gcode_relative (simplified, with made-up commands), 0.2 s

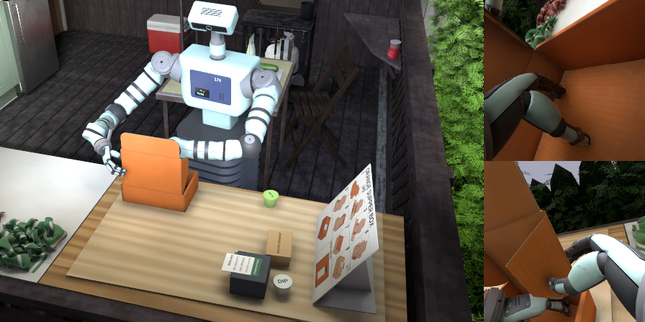R 574 -109 156, -15 91 -38, 99 16 1, 34, tips 13 20 104, 18 65 105, 3 69 104. L 529 -44 23, 2 0 -100, -87 50 -2, 75, tips 13 4 105, 17 -83 105, 3 -83 105. Base. Camera 1875 839 1263, -77 -30 -56, -38 92 4

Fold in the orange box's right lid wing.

T1 G91 G1 X1.9 Y8.2 Z0.1 A0.0 B0.0 C0.0 S10.9
T1 M100 (thumb) -0.4 -7.7 0.6
T1 M100 (index) 0.0 1.4 -0.8
T1 M100 (middle) 0.0 -2.7 0.0
T2 G91 G1 X0.0 Y0.0 Z0.0 A0.0 B0.0 C0.0 S78.6
T2 M100 (thumb) 0.9 1.0 -0.8
